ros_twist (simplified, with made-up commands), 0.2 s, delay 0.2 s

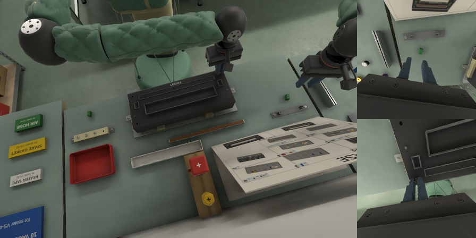R 570 357 83, 0 0 -100, 23 -97 0, 8. L 660 636 104, 0 0 -100, -8 -100 0, 28. Camera 975 241 665, -34 -7 -94, 1 100 -8

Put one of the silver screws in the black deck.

right_twist: {linear: {x: 0.003, y: -0.003, z: -0.001}, angular: {x: 0.00, y: 0.00, z: 0.00}}
right_gripper: {position: 0.025}
left_twist: {linear: {x: 0.000, y: 0.000, z: 0.000}, angular: {x: 0.00, y: 0.00, z: 0.00}}
left_gripper: {position: 0.028}
